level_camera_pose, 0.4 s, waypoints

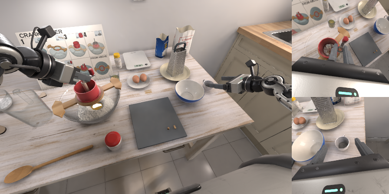R 374 428 464, -45 56 70, 84 0 54, 88. L -215 277 325, 29 77 57, 89 -1 -45, 18. Base. Head -16 50. Camera 519, 0 76 64, 100 0 0
R594607366455556570584500554088 L446569331529577557589499455018 B500500500 E500500

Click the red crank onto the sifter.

L445569332529577557589500455000
